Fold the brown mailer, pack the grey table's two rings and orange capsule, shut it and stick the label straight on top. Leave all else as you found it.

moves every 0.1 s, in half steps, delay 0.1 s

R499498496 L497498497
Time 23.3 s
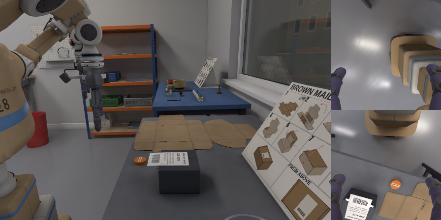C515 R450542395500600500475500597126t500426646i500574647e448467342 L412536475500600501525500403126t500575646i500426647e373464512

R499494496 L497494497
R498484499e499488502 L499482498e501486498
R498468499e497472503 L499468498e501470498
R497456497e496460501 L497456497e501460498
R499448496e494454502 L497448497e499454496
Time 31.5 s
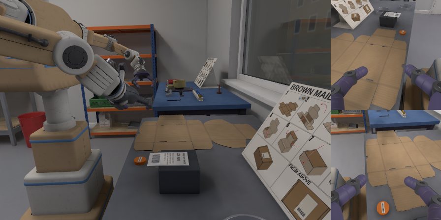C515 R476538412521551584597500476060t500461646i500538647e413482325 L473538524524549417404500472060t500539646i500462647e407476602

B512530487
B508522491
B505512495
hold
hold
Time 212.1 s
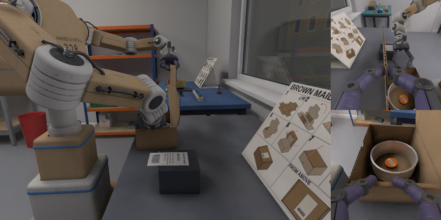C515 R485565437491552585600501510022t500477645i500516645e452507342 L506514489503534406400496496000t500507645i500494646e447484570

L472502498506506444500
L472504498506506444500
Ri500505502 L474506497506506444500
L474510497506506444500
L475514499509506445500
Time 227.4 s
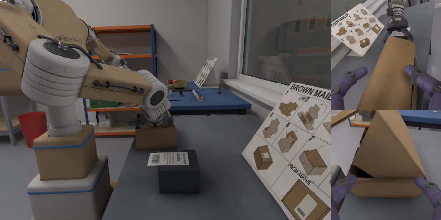C515 R489561434492552585600500509095t500444646i500555647e452504340 L470532471550540423414534462060t500539646i500462647e414504581

L505490453
L499496490
hold
L498498501
hold
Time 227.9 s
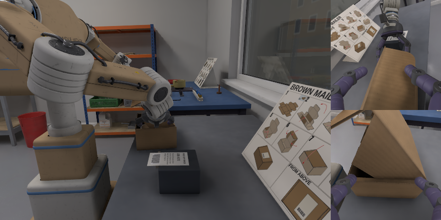C515 R488561434491553584599500510095t500444646i500555647e454503341 L471531462547543423413535466060t500539646i500462647e427509573

R498500501 L498502499
R497510505 L500520500504502491500
R498520507 L502536501508502483500
R498524509500502500500 L503526503505500488500
R498524507 L499510502502500493500
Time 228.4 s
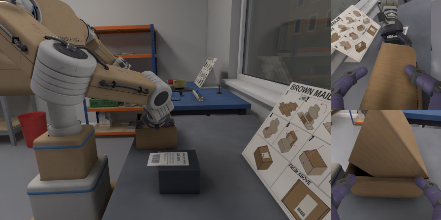C515 R488564435491553584599500510095t500444646i500555647e454504342 L472536462549542423415542469060t500539646i500462647e423513572

R497518503 L491514498508498483500
R494518502 L489526497513496473500
Ri500502500 L493534498517494474500
L498538499518494482500
Ri500502500 L506544500516492491500
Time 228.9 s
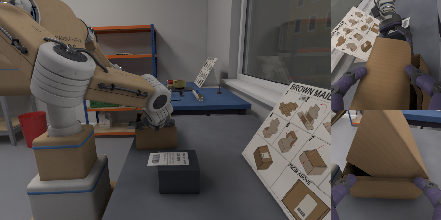C515 R489564436492552585599499510094t500444646i500555646e454506343 L470542462558540428424559472061t500539646i500461646e414521568

L515548502513490500500
L526548503506492513500
L534544502502494522500i500499502
Rt500495500i500494502 L530528502502496520500i500495503
Rt500499500i500488503 Li500495503
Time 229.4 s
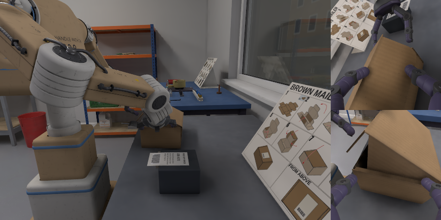C515 R489565436494552585600498509105t500445646i500566644e454506344 L475552463560547435424558471057t500539646i500466645e412526563

Ri500485504 L503504497499500504500i500495502
Ri500483504 L501502496i500495502
Ri500480504 Li500494502
Ri500478504
Ri500476503 Li500494502
Ri500475503 Li500493502
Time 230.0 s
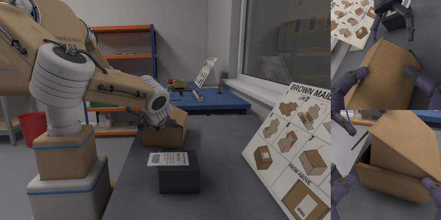C515 R490565436495552585600496509105t500444646i500565645e454506343 L475553463559548435423556470058t500539646i500464646e414525563

Ri500473503
Ri500471503 Li500492502
Ri500470502
Ri500470502 Li500491502
Ri500471501
R487512498 L503500495t500503500i500488501
R487504498 L493492498t500504500i500486501
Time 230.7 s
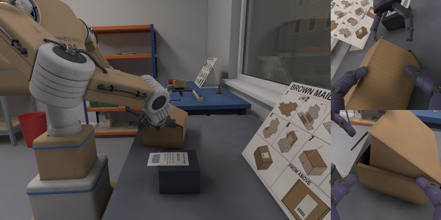C515 R490565436495552585600495509096t500444646i500557647e454506343 L475553463559548435423556470059t500539646i500463647e414525563

R486494496i500476500 L482480503
R493488496496506509500 L483466513i500490500
R505484503499516504500i500496500 L489454518i500496499
R512484505501522502500i500516500 L495446520i500505499
R516488506501524502500i500521500 L502448520i500508499
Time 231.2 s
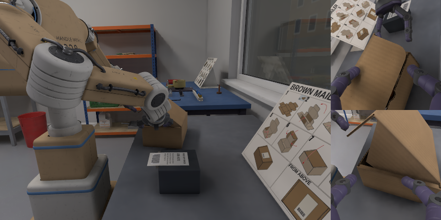C515 R490563436497553585600499504073t500444646i500533647e452506341 L473546466559549435422555471077t500543646i500449648e414522567

R516488506501526502500i500517499 L502464514i500507499
R516488506500526500500 L500484506i500504500
R509492504500518500500 Li500502500
hold
R498498501
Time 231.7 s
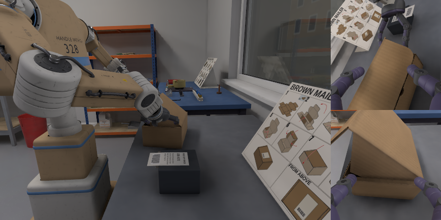C515 R495561437515553584598500483094t500444646i500555647e448509339 L473539469559549435422555471069t500543646i500457647e419516571

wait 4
R496498501
hold
hold
R498498501
hold
R497502503 L504498499499504502500
R490510509499502498500 L517500501493516512500
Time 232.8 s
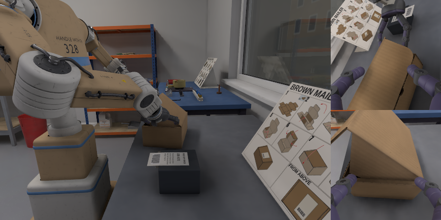C515 R495561438515553584598501482094t500444646i500555646e448509339 L473539469558549435422555471069t500543646i500457647e419516571

R489516514499504498500 L529504508489526520500
R493514510 L533506511488530524500
R495514504 L532504509487532527500
R498514501e504502505 L531504507487532527500
R498518501e504502507 L527506507490526522500
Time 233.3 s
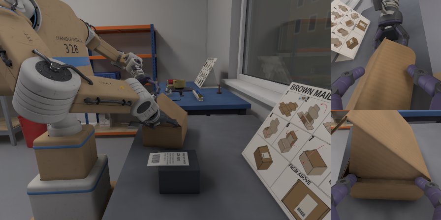C515 R493564440517552584598500480095t500444646i500556646e447512340 L481541470531550419408536487069t500543646i500458647e430504575

L518512503493514512500
R496518499496500501500t500501500 L508518500
Ri500501501 L504520499
L504518499501500496500
L504514499504500491500e501502498
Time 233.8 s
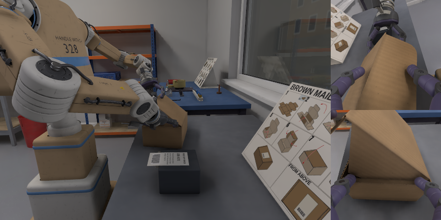C515 R494564440517551584598500480095t500443646i500555646e447511340 L484545470520548415404529494069t500543646i500458647e434504572

L506512498505498488500e502500499
L508508498506498486500
Rt500502501i500502501 L508510498506498486500
L508512498505498490500
Rt500503501 L510514497506498492500
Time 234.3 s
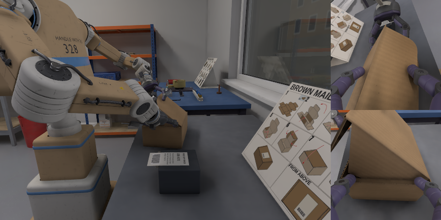C515 R494564440517551584598500480095t500443646i500555646e447512340 L486549470526550417408540495069t500543646i500458647e434505571

L512514497505498494500
L514514498506496498500
L516514497506496505500t500499500
Ri500502501 L514512498504498505500i500501500
hold
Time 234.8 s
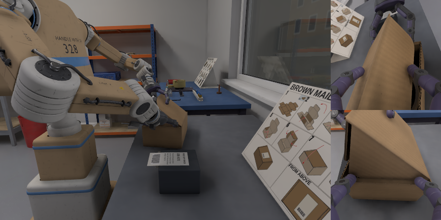C515 R494564440517551584598500480095t500443646i500555647e447512340 L490553469528553420409540494069t500543646i500457647e436506569

Rt500503500 L502502499
Ri500503500
Li500502500
hold
Rt500503501 L498500501
L498506501504498501500
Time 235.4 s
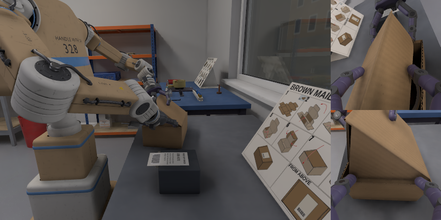C515 R493564440518551584598500480095t500444646i500555647e447512340 L491554469528553420409540495069t500543646i500457647e437507568

L496512501507496502500
L494516500507496504500i500503500
L493518498507498508500i500502500
L493520492505498517500t500496500i500510500
L492520486503498526500t500491499i500522499
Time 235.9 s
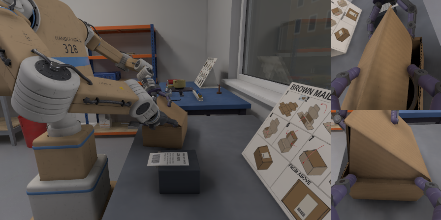C515 R493564440517551584598500480095t500444646i500555647e447512340 L491556468528558424407537494076t500543646i500450646e438507567

L487512477503500532500t500484498i500537496
R498512499i500503500 L483510476501502537500t500479496i500550490
R496496495t500504500 L476514482499502540500i500542494
R496484493 L470520490501504537500t500496499i500533498
R496484495 L486506496500502521500t500498500i500515499
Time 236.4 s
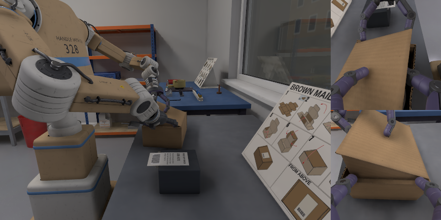C515 R493564439517553583598500480095t500446646i500557647e447511340 L489558465514563424401513493044t500527644i500467644e445506561

Rt500500501i500499500 L487506498500502513500t500500501i500506501
Rt500498500i500498500 Lt500501500i500503501
Rt500497500 Lt500501500i500502501
Rt500497500 Lt500501500i500501501
Rt500497500i500499500 Li500501501
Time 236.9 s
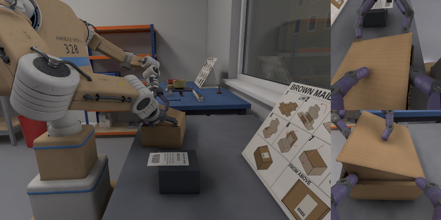C515 R493562439517553583598500480095t500445646i500556647e447510339 L488558465510564423401508494053t500535646i500465645e446506560

Lt500499500i500500502
Rt500499499 Li500500501
Li500500501
Li500500501
hold
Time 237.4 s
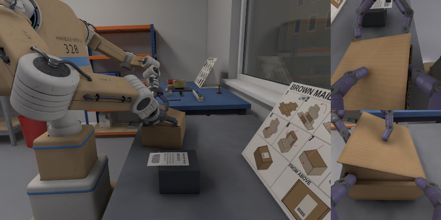C515 R493562439517553583598500480096t500443646i500556647e447510339 L487558464509564424400507494059t500539646i500464646e446506560

Lt500497500i500500501
hold
hold
Rt500500501 Li500500501
Lt500496499
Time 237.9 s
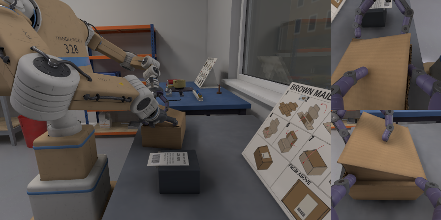C515 R493562439517553583598500480096t500443646i500556647e447510339 L487558464509564424400507494060t500540647i500463646e446506560

hold
Rt500501500 L501496498502500506500
L503490497
L507486496500498506500
L505486496
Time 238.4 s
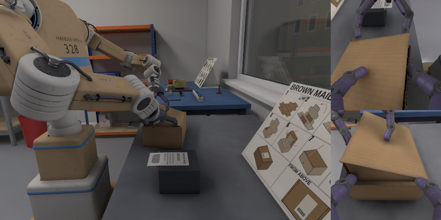C515 R493562439517553583598500480095t500444646i500556647e447510339 L488557464508565424400505494062t500540646i500461647e447505559

hold
Li500501500
Lt500505500i500495500
Lt500506500
Lt500506500i500496500
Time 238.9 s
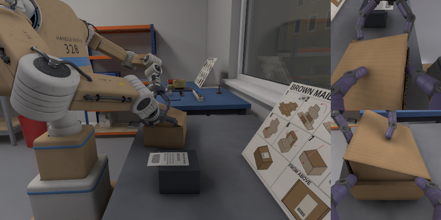C515 R493562439517553583598500480095t500444646i500556647e447510339 L489556464507565424400503493063t500540646i500461647e448504558

Lt500511500i500503500
Lt500513500
Lt500512500
hold
hold
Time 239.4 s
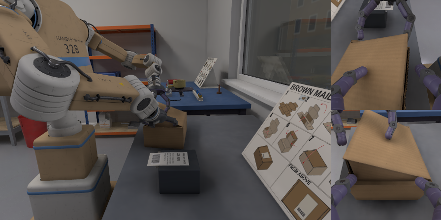C515 R493562439517553583598500480095t500444646i500556647e447510339 L489556464507565424400503493078t500557646i500462647e448504558

hold
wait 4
L493504498499500496500
L488514495500500492500
L487520498500500492500
L487520500500500492500i500502500
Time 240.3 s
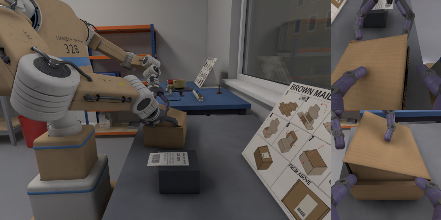C515 R493562439517553583598500480095t500444646i500556647e447510339 L488558463510564424400507493081t500558646i500461647e447506559

L492514500i500504500
Li500506499
L496502501i500508499
Li500509499
Li500510499
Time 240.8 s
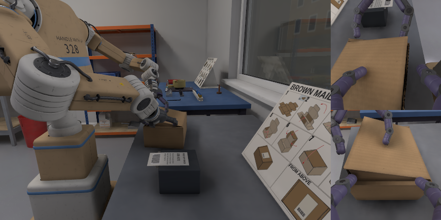C515 R493562439517553583598500480095t500444646i500556647e447510339 L487560463512563423401510493080t500558646i500461646e445508560

R497492497t500505500i500494500 L494502502i500510500
R491468482t500511500i500488500 L490512501499500496500
R480448462499500496500i500488500 L488524501498500492500i500504500
R460468435494500485500t500507500i500488500 L486528502500500492500i500499501
R444500414490502472500t500504500i500488500 L486526502500500494500i500494500
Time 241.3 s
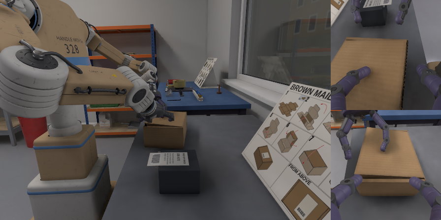C515 R491555433519553582598497480074t500454646i500545647e445507334 L486564463514562423401514493075t500558646i500467647e442509560

R434516405488502466500t500504500i500488500 L490516501i500491500
R434520405485502465500t500506500i500488500 L496504501i500490499
R444520410485502463500t500511500i500488500 L501486504
R454518420484502461500t500512500i500488500 L502470506i500495499
R465516431483504457500t500512500i500495500 L500458508i500503500e508476514
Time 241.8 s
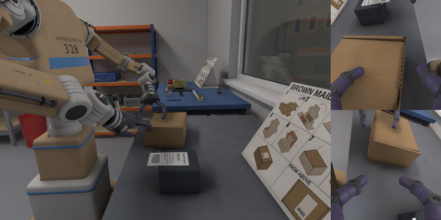C515 R476560408538555575591464480046t500465646i500527647e422498315 L485564464515562423402516493086t500558646i500456646e441511561

R478514440482504453500t500512500i500495500 L499454511i500506501
R484512446482504453500t500507498i500489497 L500454513i500506501
R486512446482504451500t500504500i500497500 L501454512
R484512446482504451500t500508498i500489497 L500470506i500502500
R484514446480504452500t500516495i500481492e480516504
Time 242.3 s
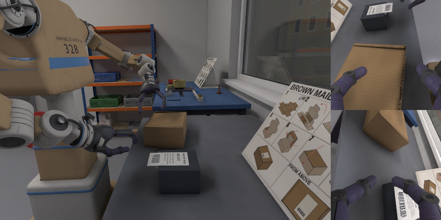C515 R471564392561546565567427488022t500478646i500517646e409493311 L485553466516562423402516493080t500558646i500461647e442505565

R484514446480506452500t500500501i500504501
R492514450483506455500
R516518470488504468500 L497498503499500498500
R540520494493502483500
R533512505t500499500
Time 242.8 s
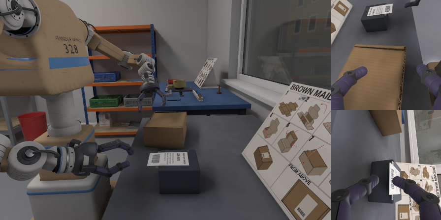C515 R472568380577530557537407498022t500480646i500519646e405500313 L485553466516562423402516493080t500558646i500462647e442504565

R514504504
hold
hold
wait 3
L499496502
hold
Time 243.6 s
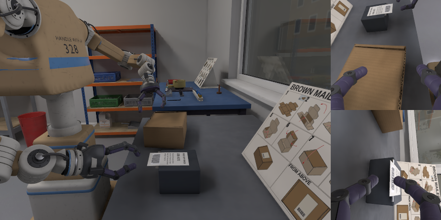C515 R475569381577529556536407499024t500480646i500520646e406503314 L485553466516562423402516493080t500558646i500462647e442505565

hold
L498498501
hold
R509498504
R532500509
R548500513
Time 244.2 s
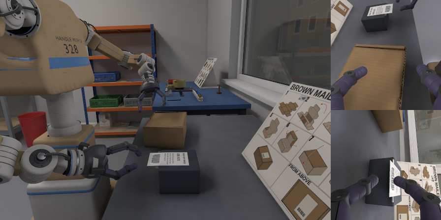C515 R477570381577529556536407499024t500480646i500520646e406503315 L485553467516562423402516493080t500558646i500462647e442504565

R550500514
R539500512
R518498505
hold
hold
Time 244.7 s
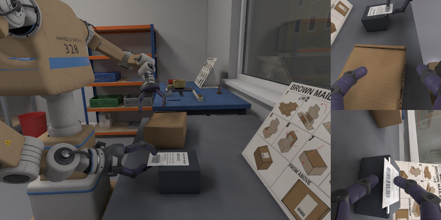C515 R487570383577529556536407499024t500480646i500520646e410506317 L485553466516562423402516493080t500558646i500462647e442504565

hold
Rt500505500i500495500
hold
Rt500505500i500495500
Rt500505500i500495500
Rt500505500i500495500
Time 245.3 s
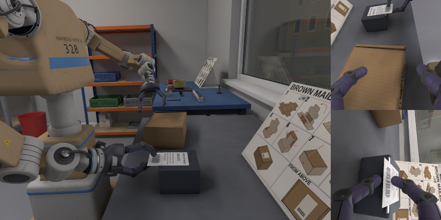C515 R487570383577529556536407499014t500485646i500515647e410506317 L485553467516562423402516493080t500558646i500462647e442504565

Rt500505500i500495500
Rt500505500i500495500
Rt500505500i500495500
Rt500505500i500495500
Rt500501499i500499499
